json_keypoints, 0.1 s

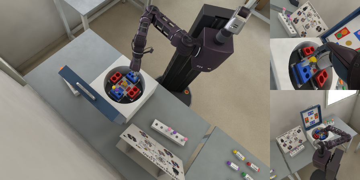R 230 -421 1002, 3 0 -100, 100 2 3, 14, tips 13 26 105, 20 54 106, 6 53 106, -9 36 47, -18 35 43. Base. Camera 747 -423 1932, -39 2 -92, -18 98 10
{"arm": {"points": [226.3, -420.1, 1121.9, 212.6, -420.9, 1001.5, 247.1, -420.3, 1002.5], "thumb": [13.4, 26.2, 104.8], "index": [20.2, 53.6, 105.5], "middle": [5.7, 53.0, 105.6], "ring": [-8.7, 35.9, 47.1], "little": [-18.3, 35.5, 42.6]}, "base": [0.0, 0.0, 0.000]}

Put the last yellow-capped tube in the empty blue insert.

{"arm": {"points": [227.1, -420.7, 1092.7, 220.8, -421.5, 972.4, 240.9, -421.1, 973.1], "thumb": [14.2, 39.4, 100.6], "index": [18.8, 46.2, 103.1], "middle": [4.9, 45.9, 102.6], "ring": [-9.0, 35.3, 46.8], "little": [-18.0, 35.5, 42.5]}, "base": [-0.1, 0.0, 0.000]}
